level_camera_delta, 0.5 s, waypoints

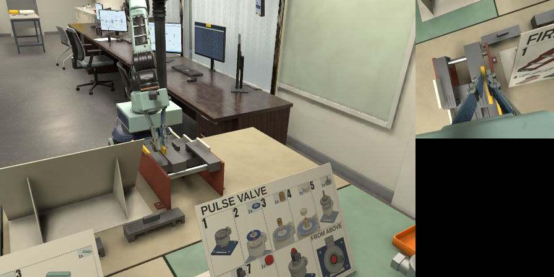R -151 501 1032, 19 94 -27, -87 3 -50, 10. Base. Camera 1557, 1 42 91, 100 -2 0

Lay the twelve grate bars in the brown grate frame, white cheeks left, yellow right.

R498498501500500499490 B500500500
